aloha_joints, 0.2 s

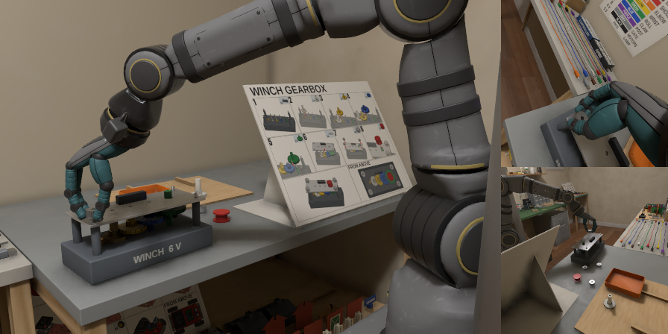R joints -62 5 -28 106 -5 34 12, 438 269 103, 0 0 -100, 89 45 0, 14, tips 20 27 104, 21 53 105, 5 54 106. Torso joints 387. Base. Camera -160 508 290, 73 -65 -20, -67 -75 -1
[-1.089, 0.086, -0.486, 1.845, -0.092, 0.587, 0.209, 0.18, 0.020, 0.027, 0.104, 0.021, 0.053, 0.105, 0.005, 0.054, 0.106, 0.387, 0.000, 0.000, 0.000]

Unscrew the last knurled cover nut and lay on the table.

[-1.251, 0.169, -0.539, 1.758, -0.490, 0.825, 1.044, 0.23, 0.019, 0.024, 0.104, 0.021, 0.056, 0.105, 0.005, 0.055, 0.105, 0.387, 0.000, 0.000, 0.000]
